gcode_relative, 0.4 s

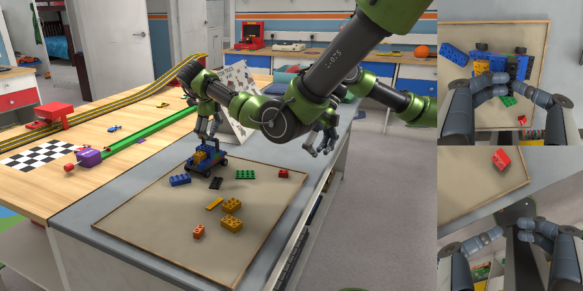R 302 2 118, 0 0 -100, -14 -99 0, 21, tips 0 -19 130, 12 18 131, -12 18 131. L 648 92 111, 1 0 -100, 9 -100 0, 3, tips 0 11 130, 12 -10 131, -12 -10 131. Base. Camera -46 802 533, 62 -67 -41, -74 -67 -3

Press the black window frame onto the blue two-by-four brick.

T1 G91 G1 X0.0 Y0.0 Z0.0 A0.0 B0.0 C0.0 S20.9
T2 G91 G1 X0.4 Y0.1 Z-3.5 A-0.1 B-0.2 C-0.1 S0.0
